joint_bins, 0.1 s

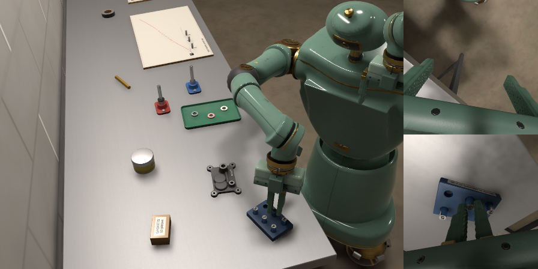R joints 131 0 -92 59 -118 102 -169, 690 41 40, 25 8 -97, -30 95 0, 11. L joints 157 39 -73 114 -96 144 -147, 381 157 216, 0 0 -100, 0 100 0, 110. Torso joints 70. Camera 1263 364 868, -54 -52 -66, -64 76 -8

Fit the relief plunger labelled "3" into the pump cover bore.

129 127 128 126 129 129 126 1 128 128 128 128 128 128 128 255 128
